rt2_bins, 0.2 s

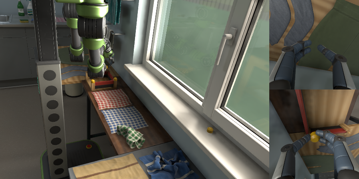R 343 318 137, -4 16 -99, -100 0 5, 16, tips 0 -16 144, 12 13 145, -12 20 146. L 178 703 172, 0 0 -100, -17 98 0, 16, tips 0 17 146, 12 -15 146, -12 -15 146. Base. Camera -176 -1207 822, 41 78 -48, 91 -41 10

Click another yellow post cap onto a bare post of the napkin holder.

0 141 143 119 128 129 128 254 128 128 128 128 128 128 128 128 128 128 128 128 128 128 128 223 128 128 128 128 128 128 128 128 128 128 128 128
